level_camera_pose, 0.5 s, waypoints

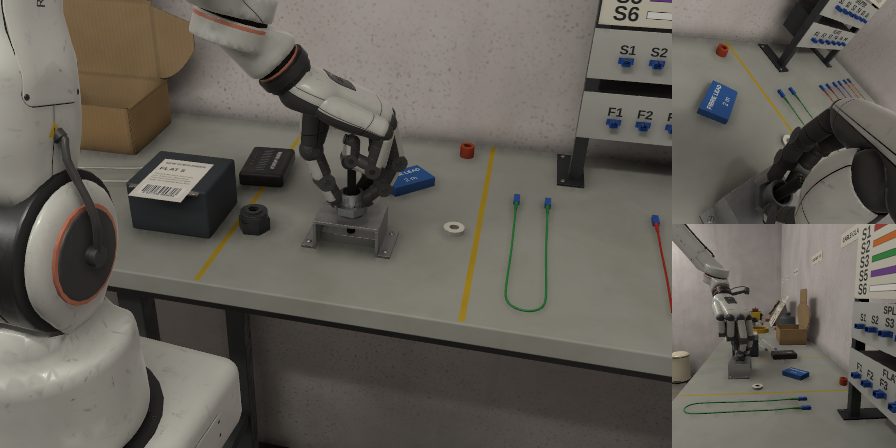R 20 479 896, 4 100 2, 97 -4 24, 21, tips 21 45 176, 34 87 177, 8 88 177, -15 61 79, -31 59 72. Camera 1418, 0 51 86, 100 0 0
R505620474504600502597496524021t500500500i500500500m500500500r500500500l500500500

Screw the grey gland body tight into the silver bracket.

R505621474503600498571496430006t503519494i498492497m500493498r500501500l501500500
